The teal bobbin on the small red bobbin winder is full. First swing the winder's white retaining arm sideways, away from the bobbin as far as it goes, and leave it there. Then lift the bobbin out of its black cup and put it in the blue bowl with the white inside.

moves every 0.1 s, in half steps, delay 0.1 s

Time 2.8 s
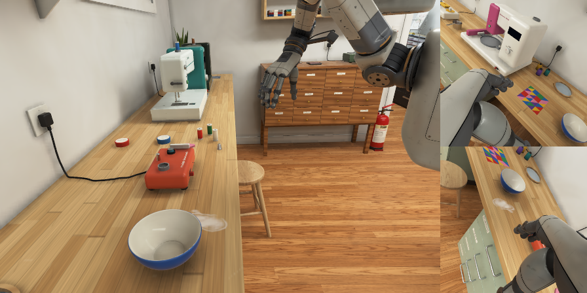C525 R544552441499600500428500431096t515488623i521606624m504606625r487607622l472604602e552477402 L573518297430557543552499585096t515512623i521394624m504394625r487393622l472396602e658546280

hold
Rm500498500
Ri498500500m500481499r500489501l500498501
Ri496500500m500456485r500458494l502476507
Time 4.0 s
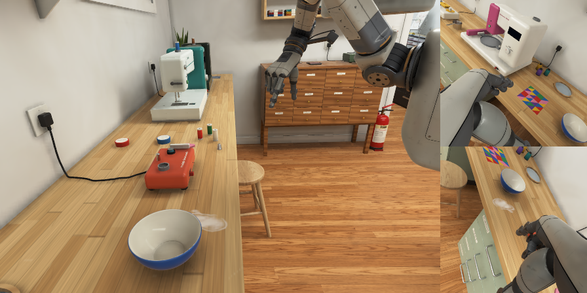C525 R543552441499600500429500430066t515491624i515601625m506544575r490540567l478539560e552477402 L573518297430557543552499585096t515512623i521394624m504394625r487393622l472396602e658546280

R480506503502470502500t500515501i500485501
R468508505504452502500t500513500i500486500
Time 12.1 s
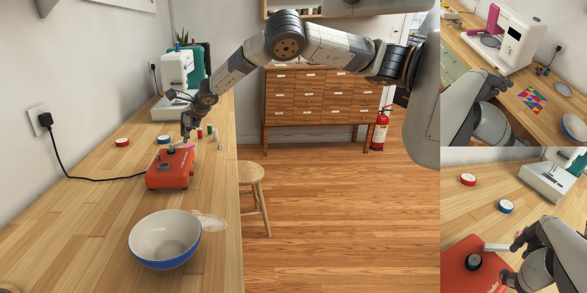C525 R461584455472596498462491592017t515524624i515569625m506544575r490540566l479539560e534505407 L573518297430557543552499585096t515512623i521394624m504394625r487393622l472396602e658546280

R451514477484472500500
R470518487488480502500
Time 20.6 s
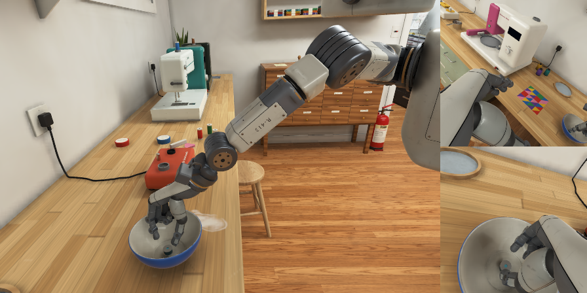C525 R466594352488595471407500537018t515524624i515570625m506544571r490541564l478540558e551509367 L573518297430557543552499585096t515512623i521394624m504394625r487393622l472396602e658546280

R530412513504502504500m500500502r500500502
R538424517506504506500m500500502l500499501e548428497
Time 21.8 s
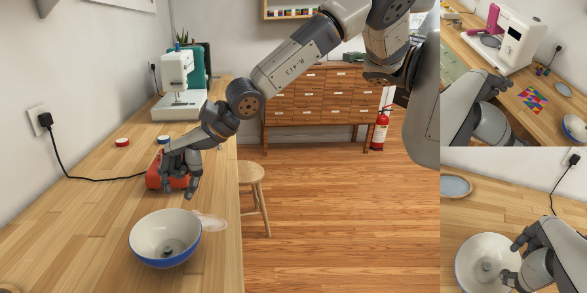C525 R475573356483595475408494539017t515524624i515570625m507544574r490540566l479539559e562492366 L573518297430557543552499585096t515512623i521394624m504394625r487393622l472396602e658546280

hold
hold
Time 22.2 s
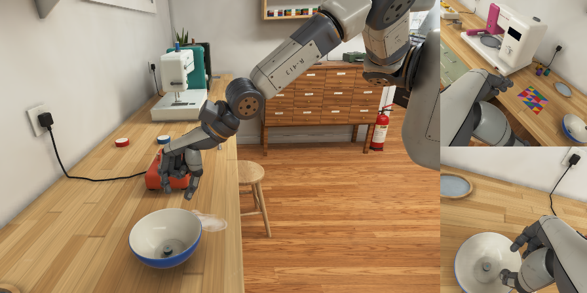C525 R475573356483595475408494539017t515524624i515570625m507544574r490540566l479539559e562492366 L573518297430557543552499585096t515512623i521394624m504394625r487393622l472396602e658546280

done
